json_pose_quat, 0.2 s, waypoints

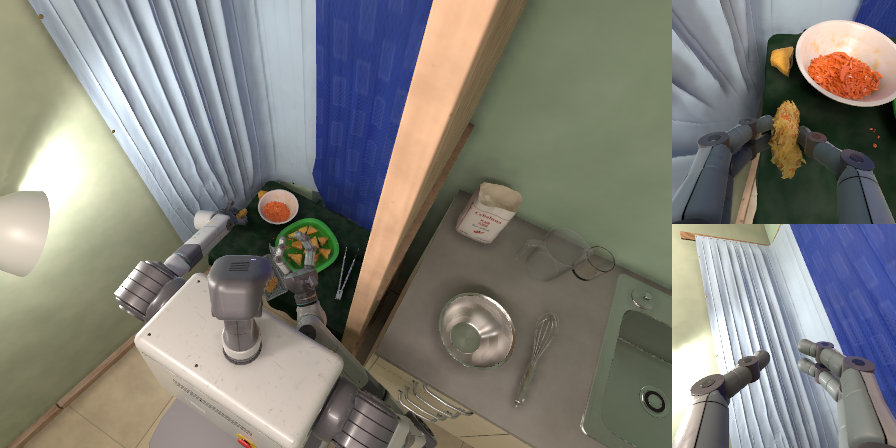R 395 119 593, 59 64 49, 80 -55 -25, 30, tips 0 -24 146, 12 23 147, -12 23 147. L 580 526 65, 64 -3 -77, -5 -100 0, 21, tips 0 20 145, 12 -18 146, -12 -19 146. Camera 3 -191 1605, 43 20 -88, 50 -87 5
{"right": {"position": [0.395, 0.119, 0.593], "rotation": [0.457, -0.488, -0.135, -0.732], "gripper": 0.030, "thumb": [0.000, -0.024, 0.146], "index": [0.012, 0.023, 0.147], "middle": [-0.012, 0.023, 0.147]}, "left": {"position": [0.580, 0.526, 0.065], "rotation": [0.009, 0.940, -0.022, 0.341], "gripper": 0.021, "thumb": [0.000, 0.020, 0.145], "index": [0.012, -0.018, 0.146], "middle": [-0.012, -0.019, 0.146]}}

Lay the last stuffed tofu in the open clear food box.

{"right": {"position": [0.418, 0.117, 0.589], "rotation": [0.493, -0.529, -0.028, -0.690]}, "left": {"position": [0.555, 0.498, 0.085], "rotation": [0.009, 0.942, -0.024, 0.334], "gripper": 0.006, "thumb": [0.000, 0.013, 0.143], "index": [0.012, -0.013, 0.144], "middle": [-0.012, -0.013, 0.144]}}
